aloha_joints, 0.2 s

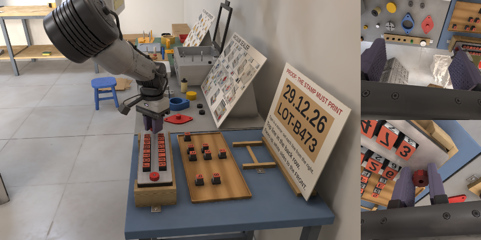R joints 45 77 -102 134 38 -61 -158, 215 -339 91, 0 0 -100, -77 64 0, 22. L joints 97 8 -82 97 98 -98 90, 444 -63 458, 0 0 -100, 0 -100 0, 94. Torso joints 392. Base. Camera 274 -1141 546, 3 88 -48, 100 -3 0
[1.696, 0.148, -1.431, 1.694, 1.715, -1.711, 1.565, 1.00, 0.778, 1.343, -1.788, 2.336, 0.662, -1.066, -2.756, 0.24, 0.392, 0.000, 0.000, 0.000]

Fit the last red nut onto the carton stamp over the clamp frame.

[1.696, 0.148, -1.432, 1.695, 1.715, -1.711, 1.565, 1.00, 0.771, 1.335, -1.791, 2.325, 0.654, -1.060, -2.752, 0.00, 0.392, 0.000, 0.000, 0.000]
